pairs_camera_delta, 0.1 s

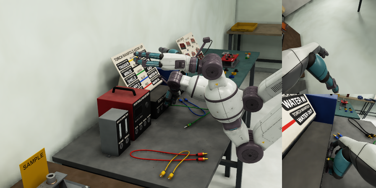R 169 77 2130, -36 84 41, 56 -15 81, 1, tips 22 42 132, 34 70 135, 9 56 78. L 37 -166 1342, -71 -32 63, 71 -26 66, 119, tips 21 14 152, 30 -130 154, 6 -130 154. Base. Camera 881, -4 -93 -36

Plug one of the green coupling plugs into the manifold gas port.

R: position x=-15 y=-2 z=+6 rotation rx=+0.1 ry=-1.4 rz=-0.5 grip=-1 thumb thumb_x=+4 thumb_y=+15 thumb_z=-7 index index_x=-3 index_y=-14 index_z=-8 middle middle_x=+0 middle_y=+0 middle_z=+0 | L: position x=-4 y=+2 z=+3 rotation rx=-0.1 ry=+0.1 rz=-0.2 thumb thumb_x=+0 thumb_y=+0 thumb_z=+0 index index_x=+0 index_y=+0 index_z=+0 middle middle_x=+0 middle_y=+0 middle_z=+0 | base forward=+0 left=+0 turn_left=+0.0
